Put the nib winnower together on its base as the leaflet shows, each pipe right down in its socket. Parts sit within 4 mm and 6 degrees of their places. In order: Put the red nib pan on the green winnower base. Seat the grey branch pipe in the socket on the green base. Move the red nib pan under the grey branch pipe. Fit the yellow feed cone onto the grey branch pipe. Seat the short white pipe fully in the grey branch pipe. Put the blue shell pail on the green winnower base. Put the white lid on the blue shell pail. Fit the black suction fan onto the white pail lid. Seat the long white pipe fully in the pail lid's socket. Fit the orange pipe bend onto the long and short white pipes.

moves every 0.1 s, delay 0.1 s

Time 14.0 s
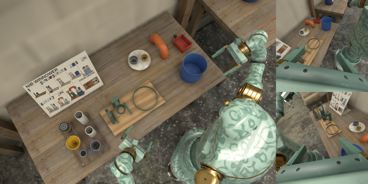C570 R606772382428560466465511593110e680803404 L504775293537563569577521440110e509786205

hold
R494499502500495498500 L493503502500494499500
R485499507500488495500 L482509506499485499500
R473503512499482493500 L474513508499479498500
R461509518497479493500 L472514508499477497500
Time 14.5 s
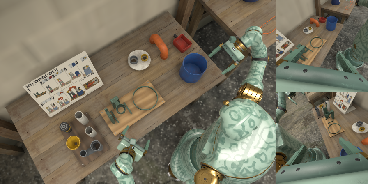C570 R599773385439565455451514586110e680793408 L497778295525563574587518455110e510788204

R455516522494482497500 L473514506499477498500
R454522525491488502500 L473515504499476498500
R455526529490496510500 L475515502500476497500
R455528535490505518500 L476514500500476497500
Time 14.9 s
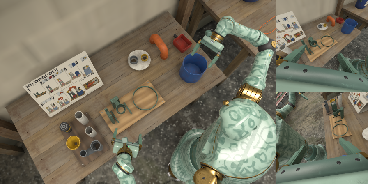C570 R583781394450560437435523573110e678773412 L487784297503564577598515484110e512790201

R460528539491514524500 L477514498500476498500
R466526542491522527500 L479514497500476498500
R475524542492527527500e513540495 L481514494500476497500
R483524539493529525500e515545490 L481515492501476497500
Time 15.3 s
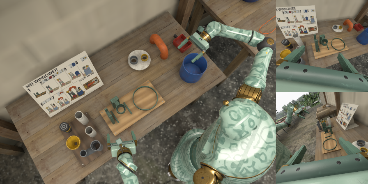C570 R566794413417525449450511586110e677775412 L476791296475564573597510524110e514792198

R489523536493532523500e518556483 L482515490501476497500e505507496
R494524534492535520500e516573473 L484514488501476497500
R500525535490537516500e511577465 L485515486501476498500
R504525537489537511500 L486515484501476498500
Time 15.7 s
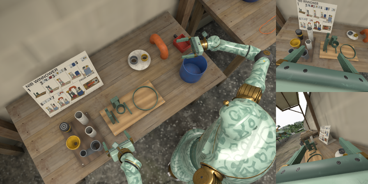C570 R563805429400494495495512599110e684803402 L468798291453564561582506557110e517794196

R505525539487535502500 L488515482502476498500
R504525541484531493500 L489515480502476498500
R501527539483525485500 L490514479502477498500
R498529535483520478500 L492514479502478498500
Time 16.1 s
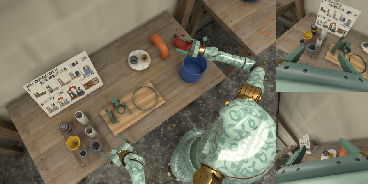C570 R564815443407502536535528589110e683813396 L464804283438564545561502579110e518795194

R506530533485518473500 L495511483501482499500e500490496
R520528534490518469500 L497507489500488499500e498480494
R529524531494515469500 L499502493500494500500e499483495
R532519524496511472500 L500501496500498500500e500492497
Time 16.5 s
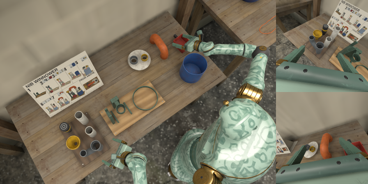C570 R571829460433548557571518568110e676786412 L462808277430564531540500592110e518790192

R527515515497507478500
R519510508498503484500
R511505504499501491500 L500499500
hold
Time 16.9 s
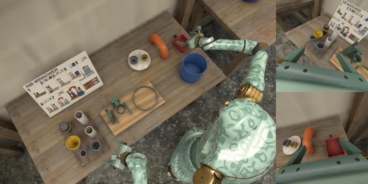C570 R580833465451564559578501563110e675784412 L462808277430564531540500592110e518789192

R501500499
R500500499
R500500500500500500492
R501501501500507499500 L501501500499504499500
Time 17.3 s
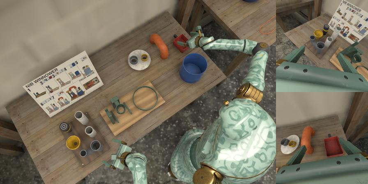C570 R581834465452564559578500563106e675784412 L462808277430564531540500592110e518789192

R501502501499516499491 L502503501497511497500
R501503500498522499500 L502505504497519495500
R502503500498525499491e473543497 L502506507499526495500
R502504499499526499500 L501507509504528497500
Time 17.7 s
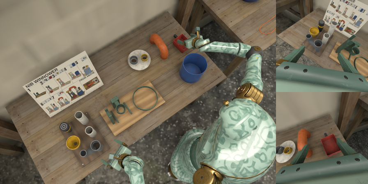C570 R581835465469566568591500542084e670794412 L462810278441569542558501581110e520788190

R501504498499526499491 L499507510510526498500
R500505497498526500500 L497506512515521500500
R500507497498526500491 L496506513518517501500
R500508497498526499500 L496505512521512502500
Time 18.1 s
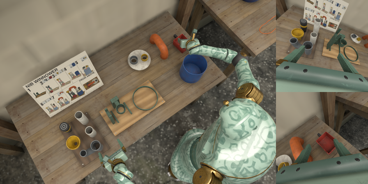C570 R582837465496568573600501504066e656810411 L462813283462561570583489555110e523787186

R500509496498526499490 L496503511523506502500
R500511495498526500500 L495502510526501501500
R500514495498526501492 L495500509529496500500
R500518495498526500500 L495498506532488497500
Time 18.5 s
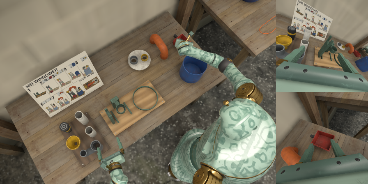C570 R582842463527570566592500462048e633821404 L459815288466526590586471541110e527799186

R501520494499526500492 L496497501534481494500
R501522494499525501500 L497497496530478492500
R501524495499523501497 L498498493522478491500
R501520496499518500500 L501498494513481491500
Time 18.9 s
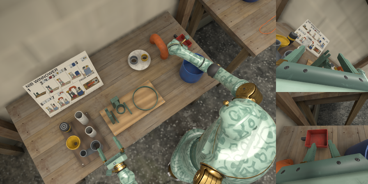C570 R582851461549571550572500430037e617823398 L457814287440495580568444548110e537815188

R500513496499512500500 L502500494506483491500
R500507497500507501500 L501502494498485492500
R500503499 L501504494492487492500
L501505495486489493500
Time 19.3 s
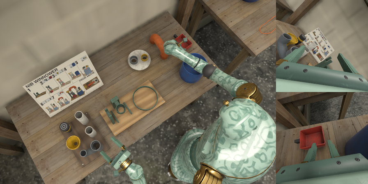C570 R582855460554572544563500422037e612821397 L458815285425501566550437559110e532805185

L501506496481492493500
L500506496477495494500
L501507495475497494500
L503507494473500493500
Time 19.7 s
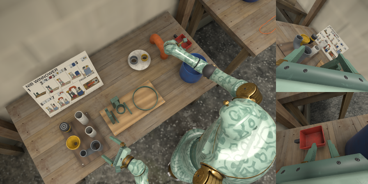C570 R582855460554572544563500422037e612821397 L458818283419526552537454581110e526796186

L504506493471502492500
L506505492473503492500
L508504491476504492500
R501500500 L508503491481504493500
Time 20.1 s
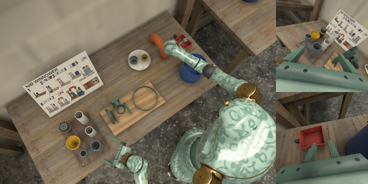C570 R582855460554572544563500422037e613821397 L460820279424553538537486592110e522792189

L506501493487503494500
L504500495492502496500
R500499500
hold
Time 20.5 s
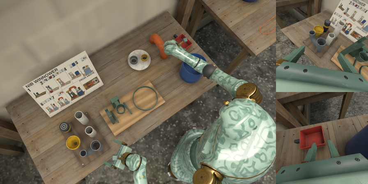C570 R582856460554572544563500422037e613821397 L462821277430564530540500592110e520790190

hold
R502501501 L499502501501500500493
R511505505 L489514505501500501500
R520511509500500499500 L479527509501501502490
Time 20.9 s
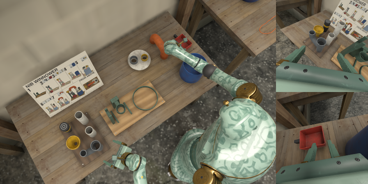C570 R584856461554572544563500422037e614822398 L460823277430564531540500592103e519791191

R522514512499499499500 L475533512502501502500
R521515512 L476532511502501502500
R517514510500500500500 L483524507502501502500
R513513509501500500486 L490513504
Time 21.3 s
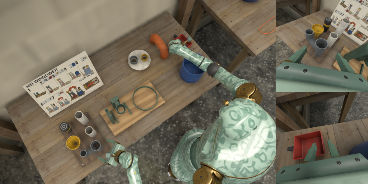C570 R592862465555571544563499423037e620822400 L451836282429562533542499591097e518798196

R508510506 L496506502
R506507504 L498502501500500500497
R503504502
hold
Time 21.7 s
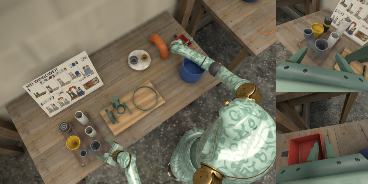C570 R595867468555571544563499423023e623822401 L449838283429561534542499591094e517800198

R500499500
R500499500500500500477
hold
hold
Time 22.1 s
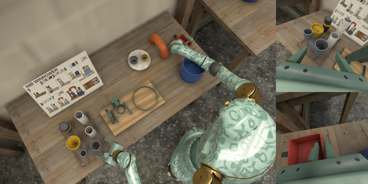C570 R595867468555571544563499423007e623822401 L449838283429561534542498591094e517800198

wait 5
L501499499
hold
hold
hold
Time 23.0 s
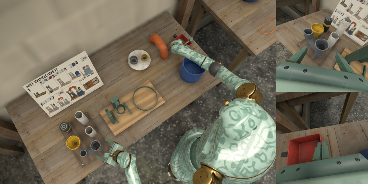C570 R595867468555571544563499423003e623822401 L449838282429561534542498591094e518800198

R500486499500499500500 L492507503
R498472498500496500500 L484515507499501500500
R495465496500491500500 L482517508
R491464492500485500500 L483515508
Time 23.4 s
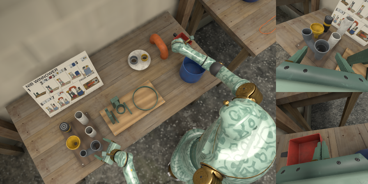C570 R594857467551571548569499428003e626823401 L443843285429562534543499590094e516803202

R484464487500479500500 L484513507
R478465482500476500500 L486511506500500501487
R473468476501474500500e511502500 L490508504
R469471471501472500500 L494505503500500500461
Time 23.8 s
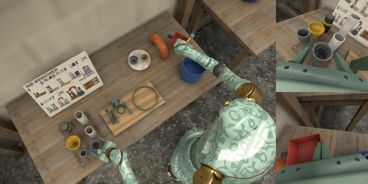C570 R586844461535572560587499451003e630825400 L438848287429561534543500590081e515806207

R465476467500472500500 L498502501
R461480464500472500500
R458483460500472500500
R457486458500472501500
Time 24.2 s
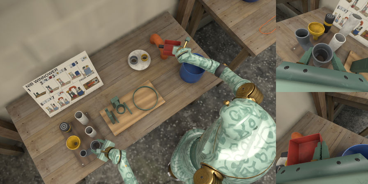C570 R568833444504571570600499496003e631825400 L437849288429561534543500590059e514807209

R455490456500472501500
R454494454500472501500
R454498453500471501500
R455501453499471501500
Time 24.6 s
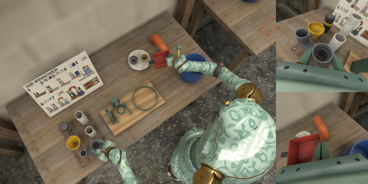C570 R551831427478571567595499532003e627824400 L437849288429561534543500590059e514807209

R456505453499471500500
R457508453500471501500
R459511455500472501500
R462514458500472501500
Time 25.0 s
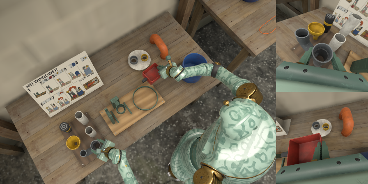C570 R531834406451572549570499572003e620822400 L437849288429561534543500590059e514807209

R465518461499471501500
R469522464499471501500
R474524468500472501500
R479526473500473501500
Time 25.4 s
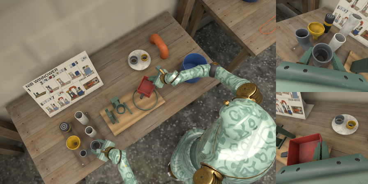C570 R517844390435572524535499594003e618821400 L437849288429561534543500590059e514807209

R485528480499478501500
R490527487499485501500
R495523493500491501500
R498518497500496500500
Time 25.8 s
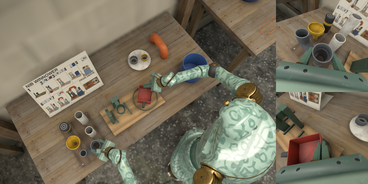C570 R512854384431572508512500599003e619822399 L437849288429561534543500590059e514807209

R499511499500498500500
R499506499
hold
hold
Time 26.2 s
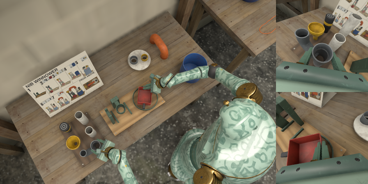C570 R512859384431572506509500600003e619823399 L437849288429561534543500590059e514807209

hold
R502503500
R503507500499500500500
R503508501499501501500
R502508501
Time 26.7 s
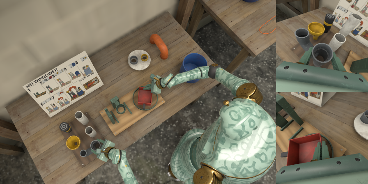C570 R513861384431572506509500600003e621824398 L437849288429561534543500590059e514807209

R501507500
R501505499
R501504499
hold
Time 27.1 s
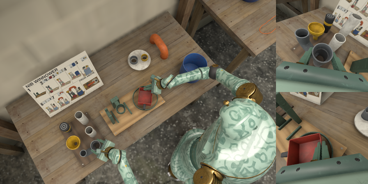C570 R513863384430571506510500600003e621825398 L437849288429561534543500590059e514807209

hold
R500499500
hold
hold
hold
